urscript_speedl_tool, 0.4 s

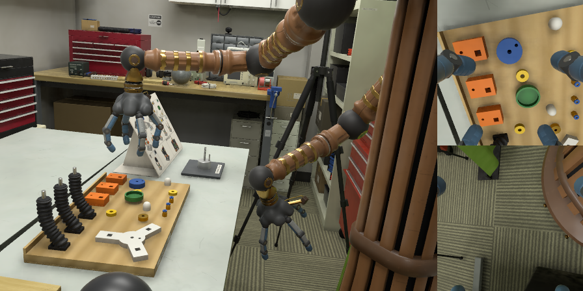R 289 691 1278, 42 85 30, -66 52 -54, 195, tips 0 -110 179, 109 0 179, 0 109 179, -109 0 179. L -259 387 1261, 1 100 -1, 86 0 50, 127, tips 0 78 179, 69 0 179, 0 -68 179, -68 0 179. Base. Camera 1311, 2 28 96, 100 -7 0

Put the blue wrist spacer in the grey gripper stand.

speedl(in_tool([0.000, 0.000, 0.000, 0.00, 0.00, 0.00]), a=5) # right
rq_move(0) # right
set_thumb([0.000, 0.000, 0.000]) # right
set_index([0.000, 0.000, 0.000]) # right
set_middle([0.000, 0.000, 0.000]) # right
set_ring([0.000, 0.000, 0.000]) # right
speedl(in_tool([0.047, 0.064, 0.157, 0.00, 0.00, 0.00]), a=5) # left
rq_move(135) # left
set_thumb([0.000, -0.036, 0.000]) # left
set_index([-0.037, 0.000, 0.000]) # left
set_middle([0.000, 0.038, 0.000]) # left
set_ring([0.038, 0.000, 0.000]) # left
set_base([0.000, 0.000, 0.000])
